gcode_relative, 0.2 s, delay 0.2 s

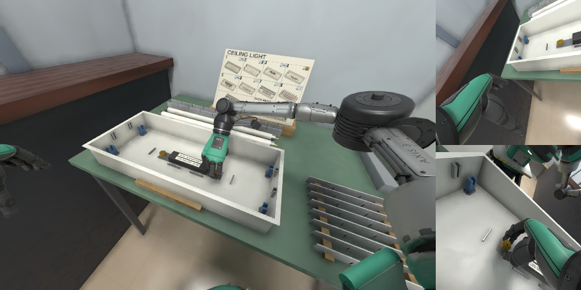R 471 -161 24, 1 -1 -100, -80 60 -1, 17, tips 13 32 124, 24 64 125, 6 64 125, -10 40 63, -21 39 57. L 461 285 141, 0 0 -100, -100 0 0, 96, tips 15 12 123, 21 -106 124, 4 -106 125, -13 -107 122, -28 -104 102. Base. Head -19 31. Camera 164 -29 435, 70 -28 -65, -32 -95 6

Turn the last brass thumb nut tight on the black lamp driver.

T1 G91 G1 X-0.3 Y-0.3 Z0.6 A0.1 B0.0 C-23.9 S1.9
T1 M100 (thumb) 1.3 0.2 0.3
T1 M100 (ring) 0.1 0.0 -2.3
T1 M100 (little) -0.4 -0.7 -1.0
